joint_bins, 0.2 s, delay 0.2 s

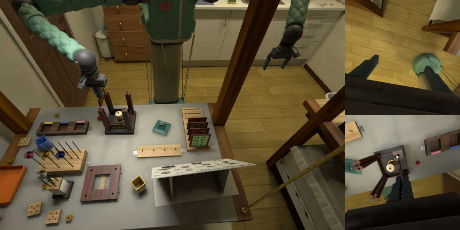R joints 80 76 -90 121 -97 82 51, 614 -431 268, 0 1 -100, -10 -99 -1, 4. L joints 17 108 -39 126 92 -63 27, 478 598 284, 0 0 -100, 0 -100 0, 110. Torso joints 827. Base. Camera 1317 -161 937, -62 10 -78, 12 99 3

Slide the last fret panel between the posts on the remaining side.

127 128 128 127 127 127 128 0 128 128 128 128 128 128 128 255 128 128 128 128
